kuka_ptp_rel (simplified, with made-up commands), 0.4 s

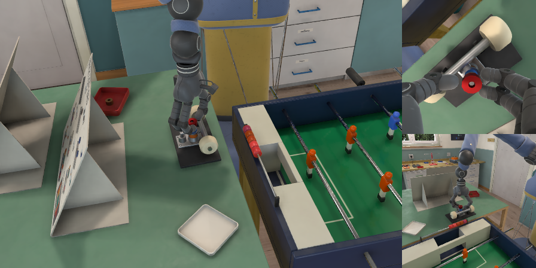R joints 125 23 -143 109 -45 19 -161, 748 -171 828, 1 1 -100, 86 -51 0, 32, tips 0 -28 158, 15 27 160, -15 27 160. Torso joints 566. Base. Camera 1699 -81 1576, -77 -6 -64, -2 100 -6

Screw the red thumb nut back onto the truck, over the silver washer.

PTP_REL {A1 -1.83, A2 2.00, A3 3.35, A4 -0.29, A5 -3.92, A6 -1.01, A7 -0.86}
GRIP(24.0)
SET_thumb({thumb_x 0.0, thumb_y 4.9, thumb_z 0.0})
SET_index({index_x 0.0, index_y -5.9, index_z 0.1})
SET_middle({middle_x 0.0, middle_y 0.0, middle_z 0.7})
